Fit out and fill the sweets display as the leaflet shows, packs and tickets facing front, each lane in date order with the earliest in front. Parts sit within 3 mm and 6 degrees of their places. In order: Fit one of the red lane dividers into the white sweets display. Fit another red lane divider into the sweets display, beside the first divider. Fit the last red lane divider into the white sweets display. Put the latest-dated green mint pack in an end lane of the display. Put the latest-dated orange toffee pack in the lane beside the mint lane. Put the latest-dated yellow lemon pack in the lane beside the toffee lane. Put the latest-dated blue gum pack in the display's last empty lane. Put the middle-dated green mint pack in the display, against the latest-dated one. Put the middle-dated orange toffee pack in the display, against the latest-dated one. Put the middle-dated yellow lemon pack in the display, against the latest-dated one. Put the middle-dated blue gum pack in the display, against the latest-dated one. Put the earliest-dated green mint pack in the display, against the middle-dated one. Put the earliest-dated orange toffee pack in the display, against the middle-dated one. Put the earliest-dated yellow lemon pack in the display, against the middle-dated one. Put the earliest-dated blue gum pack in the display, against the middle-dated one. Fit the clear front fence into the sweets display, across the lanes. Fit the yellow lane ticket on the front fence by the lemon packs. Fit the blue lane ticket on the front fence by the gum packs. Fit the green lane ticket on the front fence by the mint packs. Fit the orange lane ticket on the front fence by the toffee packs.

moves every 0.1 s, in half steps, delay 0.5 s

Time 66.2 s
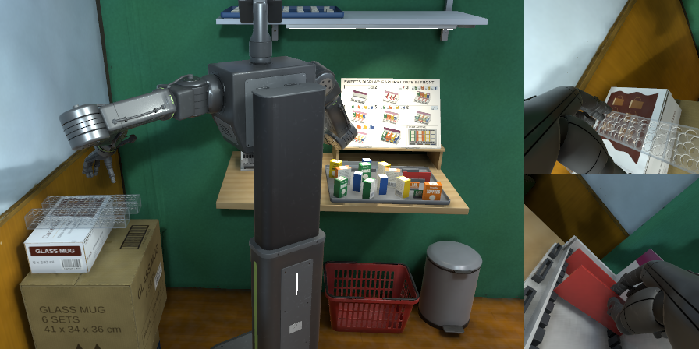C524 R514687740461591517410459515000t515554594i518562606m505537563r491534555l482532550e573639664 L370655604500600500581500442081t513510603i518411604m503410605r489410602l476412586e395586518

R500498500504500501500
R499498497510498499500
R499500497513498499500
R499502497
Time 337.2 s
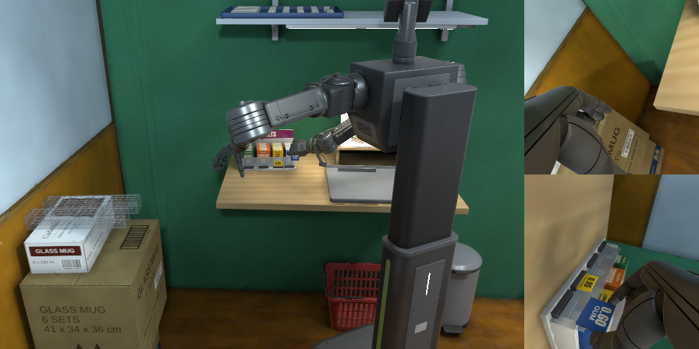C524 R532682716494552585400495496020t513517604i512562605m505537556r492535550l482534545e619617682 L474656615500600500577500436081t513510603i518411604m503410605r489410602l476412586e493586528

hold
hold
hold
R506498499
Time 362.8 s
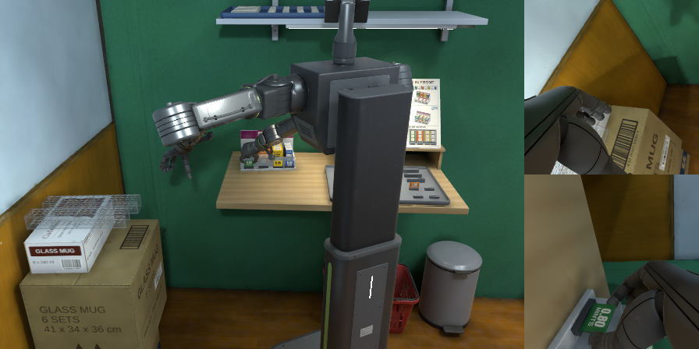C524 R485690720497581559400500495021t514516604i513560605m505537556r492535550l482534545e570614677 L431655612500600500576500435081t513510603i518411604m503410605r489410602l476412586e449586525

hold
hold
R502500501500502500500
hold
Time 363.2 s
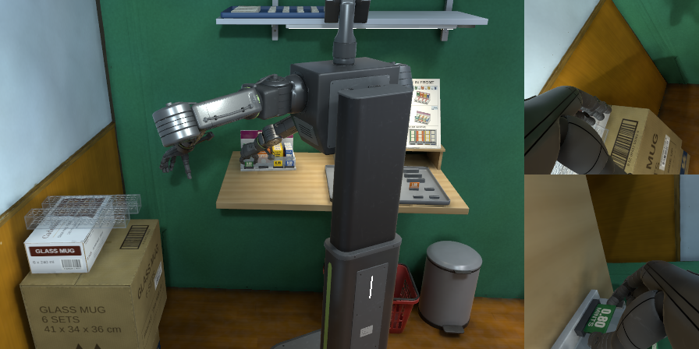C524 R485691720498582557400502494021t513515604i513560605m505537555r492535550l482534545e568613676 L431655612500600500576500435081t513510603i518411604m503410605r489410602l476412586e449587525

hold
hold
hold
hold
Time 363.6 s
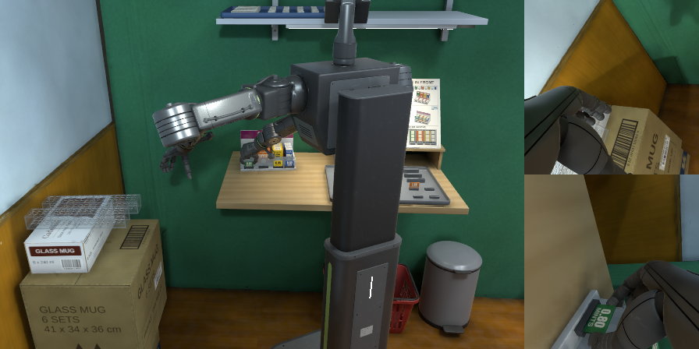C524 R485690720498583556400503493021t513515604i513560605m505537555r492535550l482534545e567613676 L431655612500600500576500435081t513510603i518411604m503410605r489410602l476412586e449587525

hold
hold
hold
hold
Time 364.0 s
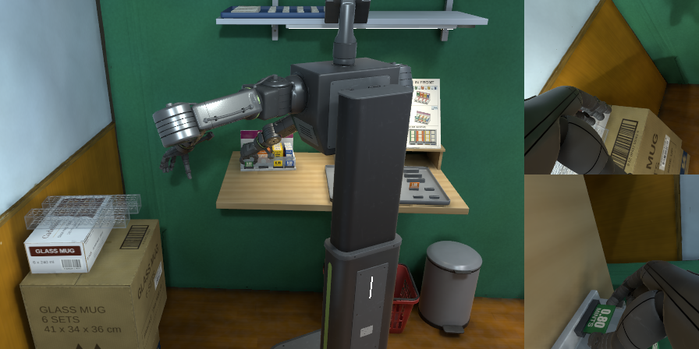C524 R485690720499583556400503494021t513515604i513559605m505537555r492535550l482534545e567613676 L431655612500600500576500435081t513510603i518411604m503410605r489410602l476412586e449587525

hold
hold
hold
hold
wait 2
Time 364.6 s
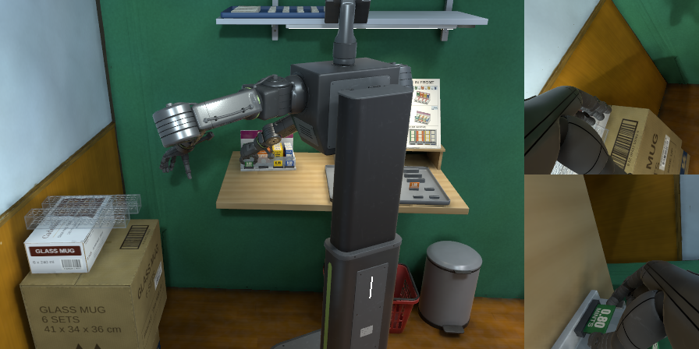C524 R485690720499583556400503494021t513515604i513559605m505537555r492535550l482534545e567613676 L431655612500600500576500435081t513510603i518411604m503410605r489410602l476412586e449587525

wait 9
Rt499506499
Rt500503500i500499500
Rt500499500i500501500
Re502506497
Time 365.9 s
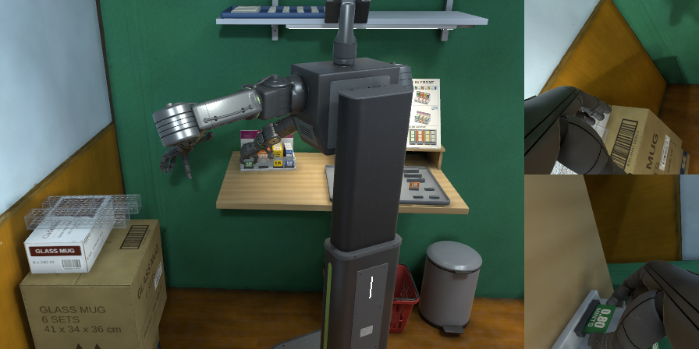C524 R485691720499583556400503494021t513515604i513559605m505537555r492535550l482534545e567613676 L431655612500600500576500435081t513510603i518411604m503410605r489410602l476412586e449587525

Rt500499500i500503500
Rt500498500i500504500
Rt500497500i499506501
Rt500497500i499507501
Rt500499500i499508501
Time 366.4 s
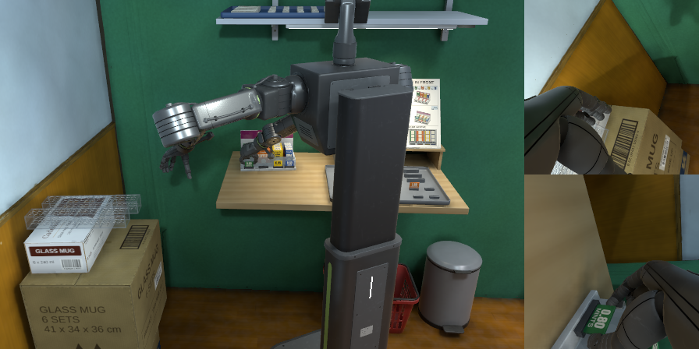C524 R485690720499583556400503494023t513513605i513559605m505537555r492535550l482534545e567613676 L431656612500600500576500435081t513510603i518411604m503410605r489410602l476412586e449587525

Ri499508501
Ri499509501
Ri499510501
hold
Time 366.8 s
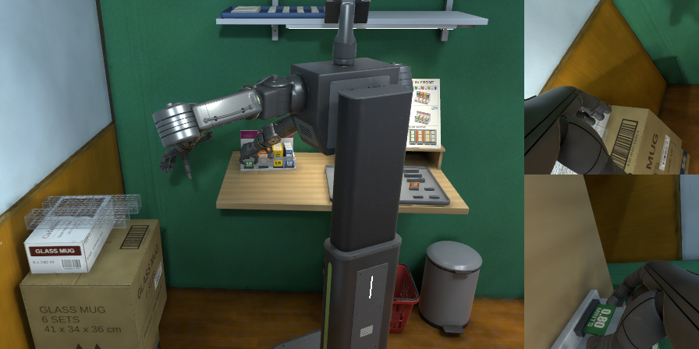C524 R485690720499583556400503494025t513511605i513560605m505537555r492535550l482534545e568614676 L431655612500600500576500435081t513510603i518411604m503410605r489410602l476412586e449587525

Ri498507500
Ri498505499
Ri498504499
R504496501i498502499
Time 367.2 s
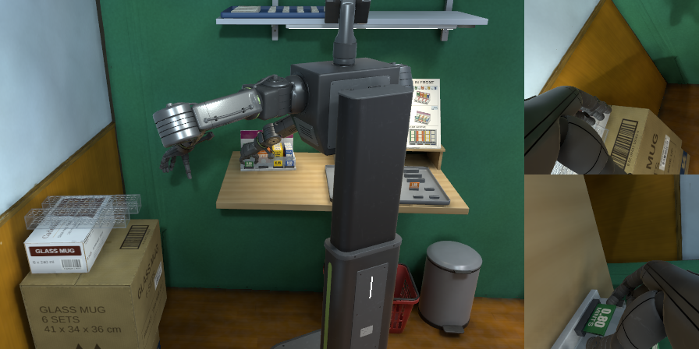C524 R485691720499583556400503494028t513511605i513564606m505537555r492535550l482534545e568614676 L431655612500600500576500435081t513510603i518411604m503410605r489410602l476412586e449587525

R503484499i498501500
R505470496i498499500
R516462479i499498500e542488528
R535458458i499497500e568492538
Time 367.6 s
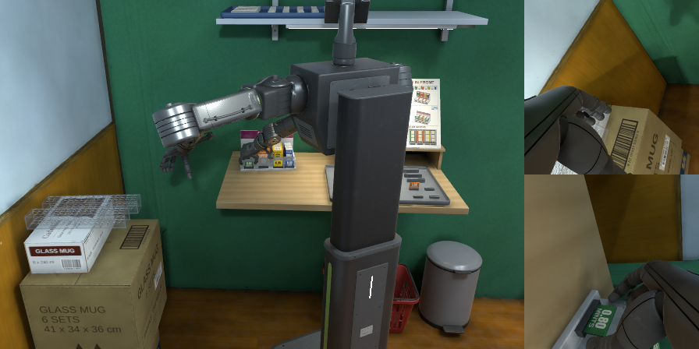C524 R485691720499583556400503494030t513511605i513568605m505537555r492535550l482534545e568614676 L431655612500600500576500435081t513510603i518411604m503410605r489410602l476412586e449587525

R568466437i501498500m500500502r500500501l500500501
R603476425499502502500m500499504r500500502l500499503
R629486418499504502500m500500505
R642492417m500500504l500499503
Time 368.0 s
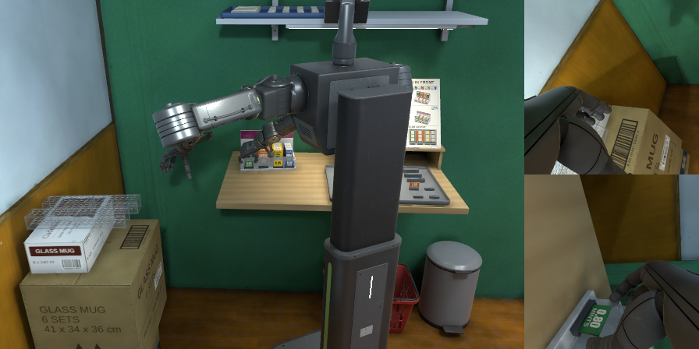C524 R485688720499583556400503494030t513511605i512569605m505537555r492535550l482534545e569613677 L431656612500600500576500435081t513510603i518411604m503410605r489410602l476412586e449587525

R646496415499504502500t499501500m500500503r500500502l501499502e643514506
R646498415l501500501
R648498416497504501500l501500501
R649500417r500500501
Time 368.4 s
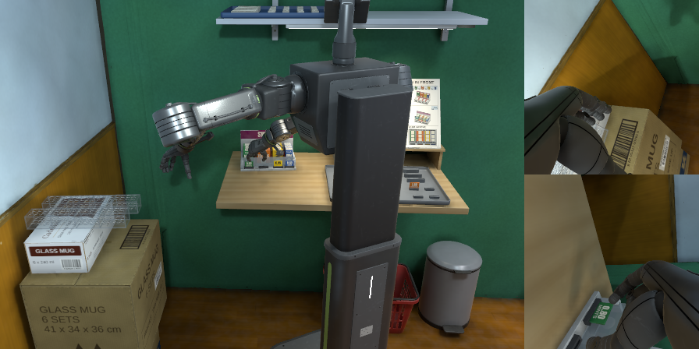C524 R499684708499583556400503495029t513511605i512567605m505537559r492535551l482533547e590613685 L431656612500600500576500435081t513510603i518411604m503410605r489410602l476412586e449587525

R651500421497504501500l500500501
R654500427500504500500e635490460
R657498434500504500500r500499501e636478451
R658498440498504499500e637466442
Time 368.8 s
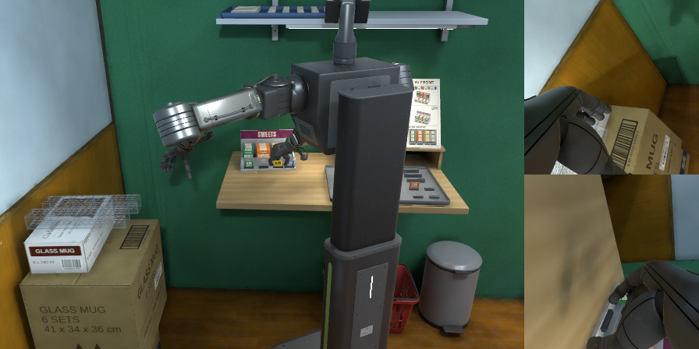C524 R522683694499583555400502496028t512511605i512567605m505537562r492535553l482532549e613616685 L431656612500600500576500435081t513510603i518411604m503410605r489410602l476412586e449587525

R661498446497504501500e638454431
R664500453497504501500r500499501e634440421
R666500460500504500500e626426416
R666500467500504500500
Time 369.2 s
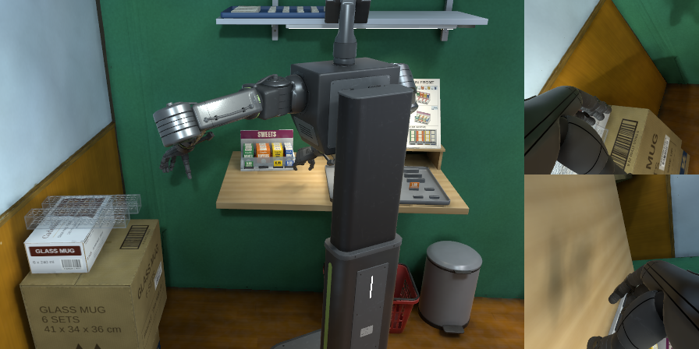C524 R546683682500583555400501498028t512512605i512567605m505537562r492535554l482532550e636615678 L431656612500600500576500435081t513510603i518411604m503410605r489410602l476412586e449587525

R668500472
R669500478498504499500
R670500483498504499500
R671500489
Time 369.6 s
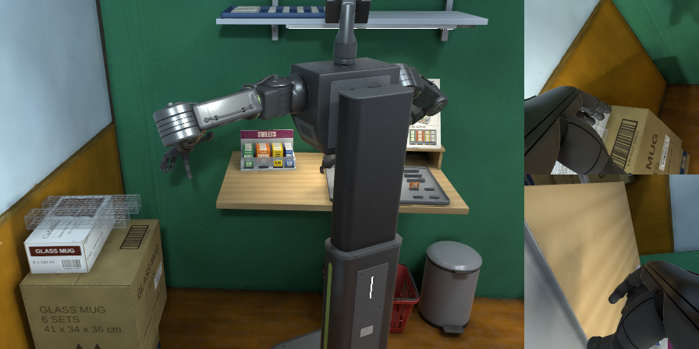C524 R569683675501584554400501500028t512512605i512567605m505537562r492534555l482532550e653609670 L431655612500600500576500435081t513510603i518411604m503410605r489410602l476412586e449587525

R669500492498502499500
R669502495498502499500
R668500494497502501500
R666502493497502501500
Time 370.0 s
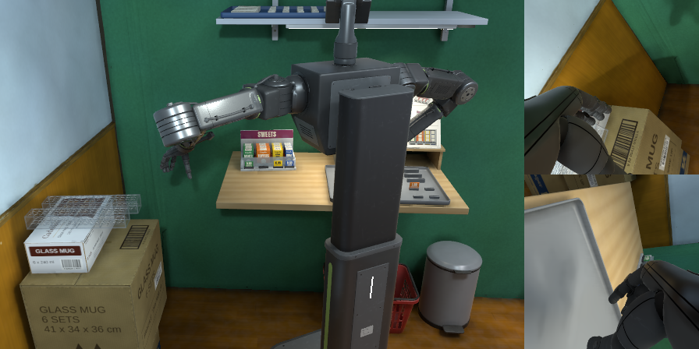C524 R599683671502584554400500503028t512512605i512567605m505537562r492533556l482532550e673590651 L431655612500600500576500435081t513510603i518411604m503410605r489410602l476412586e449587525

R641514493497502501500
R609530496
R569530498
hold
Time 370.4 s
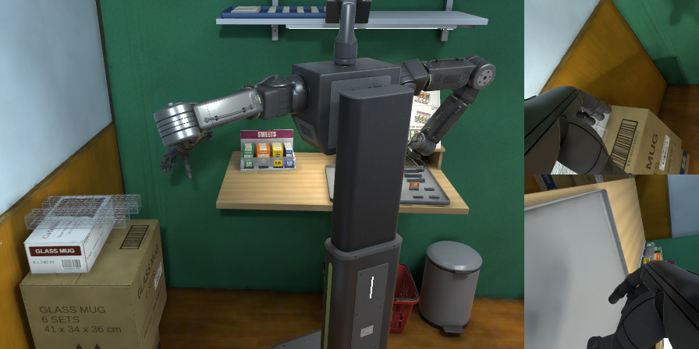C524 R623683670502584554400500504028t512512605i512567605m505537562r492533556l482532550e677579643 L431655612500600500576500435081t513510603i518411604m503410605r489410602l476412586e449587525

R513508499
hold
hold
hold
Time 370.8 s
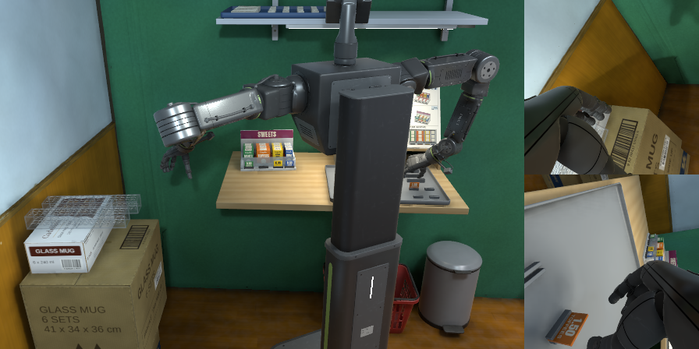C524 R647686669502585553400500505028t512512605i512567605m505537562r492533556l482532550e677575642 L431655612500600500576500435081t513510603i518411604m503410605r489410602l476412586e449587525

R498518499500502500500t500499500i500501500
R498534499
R498534499
hold
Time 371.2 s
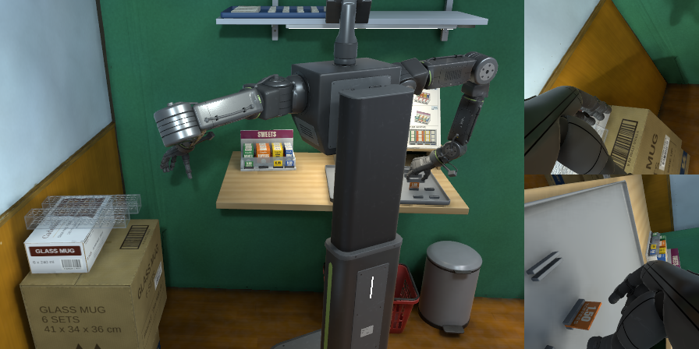C524 R649687669503585553400500505028t512512605i512567605m505537562r492533556l482532550e677576642 L431655612500600500576500435081t513510603i518411604m503410605r489410602l476412586e449587525

hold
hold
hold
Rt500503500i500497500
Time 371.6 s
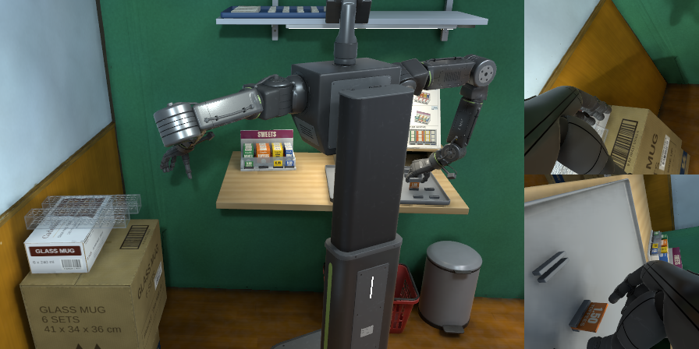C524 R648691669503585553400500506029t512511605i512567605m505537562r492533556l482532550e676580644 L431655612500600500576500435081t513510603i518411604m503410605r489410602l476412586e449587525

Rt500505500i500495500
hold
R500500500t500505500i500495500
Rt500504500i500496500
hold
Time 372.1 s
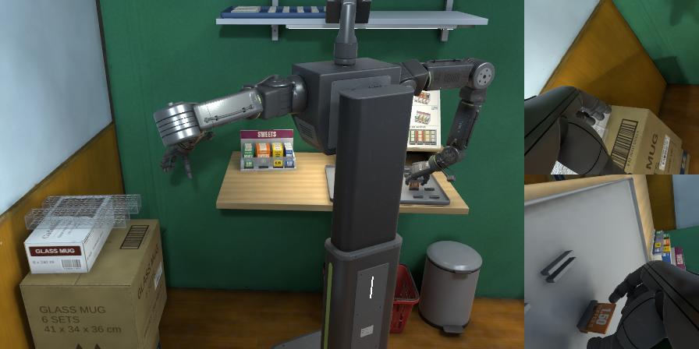C524 R648692669503585553400500506028t512511605i512567605m505537562r492533556l482532550e676581644 L431655612500600500576500435081t513510603i518411604m503410605r489410602l476412586e449587525

Rt501505499i501495499m500500498r500500498l500500498
Rm500500497
Rt501507499i501494499r500500497l501500498
Rm500500497l501500498
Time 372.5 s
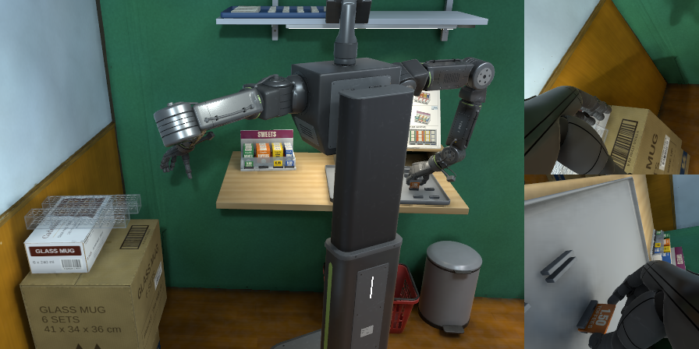C524 R648692669503585553400500506021t512516605i512562605m505537562r492533556l482532550e676581644 L431655612500600500576500435081t513510603i518411604m503410605r489410602l476412586e449587525

Rt500506499r500500498
Rm500500497r500500498
hold
Rr500501498l500501499
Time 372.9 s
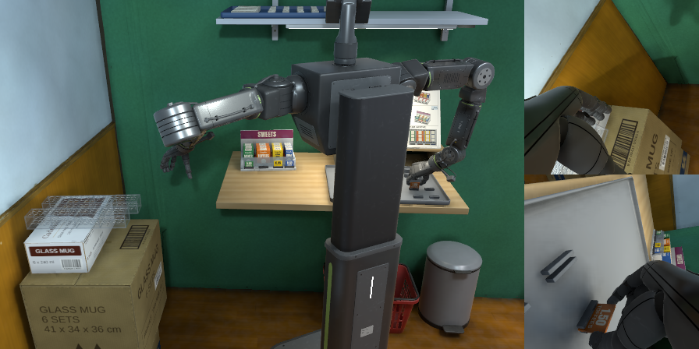C524 R648692669503585553400500506020t513517604i513562605m505537559r492533553l482532548e676581644 L431655612500600500576500435081t513510603i518411604m503410605r489410602l476412586e449587525

R500496500
R500480500
R496462499
R474448499
R445446497e507456471
R405460499e507484476
R370476500501498503500
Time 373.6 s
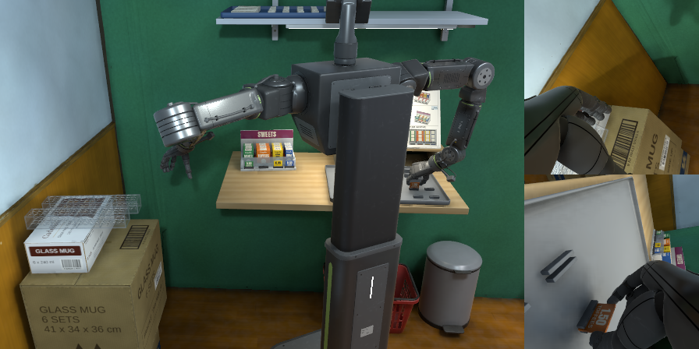C524 R648692669503585553400500506020t513517604i513562605m505537556r492534550l482533546e676580644 L431655612500600500576500435081t513510603i518411604m503410605r489410602l476412586e449587525

R347488499501496503500
R338494498
R334496497499494502500
R335496498
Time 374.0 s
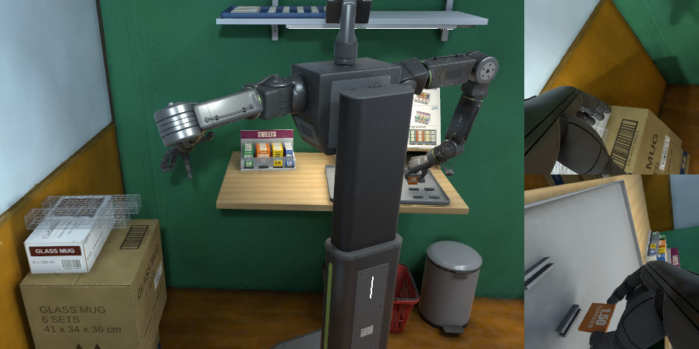C524 R643684669504585553400500506020t513517604i513562605m505537556r492534550l482533546e677573640 L431655612500600500576500435081t513510603i518411604m503410605r489410602l476412586e449586525

R335496503499496502500
R337496507499496502500
R339496515
R340496523499496502500e408592590
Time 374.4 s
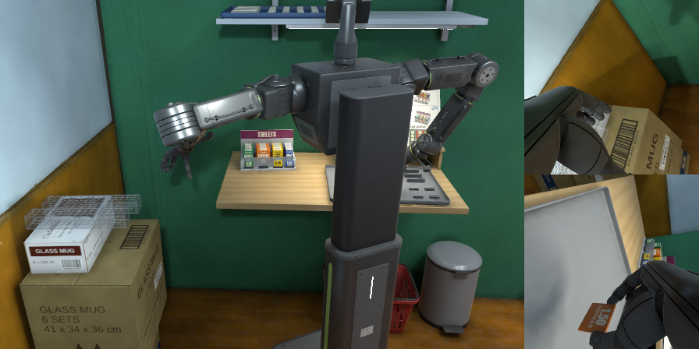C524 R619683670502584554400499506020t513517604i513562605m505537556r492534550l482533546e676581644 L431655612500600500576500435081t513510603i518411604m503410605r489410602l476412586e449587525

R342496532
R344496540500496500500
R345496548500496500500
R347496556500496500500
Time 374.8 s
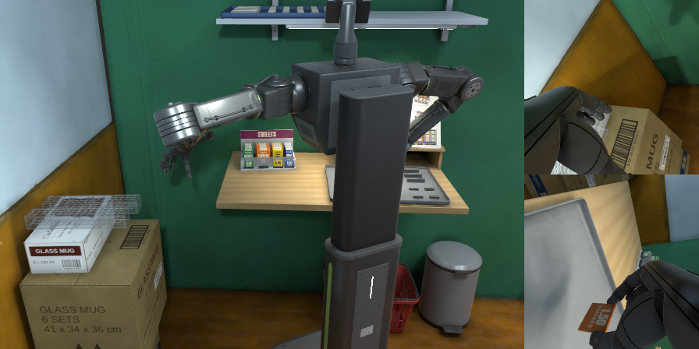C524 R591682671500585553400498503020t513517604i513562605m505537556r492534550l482533546e668597657 L431655612500600500576500435081t513510603i518411604m503410605r489410602l476412586e449587525

R351494564499496502500e369526566
R354494571501496503500e369512559
R359494579501496503500e370504550
R360494584e371498542
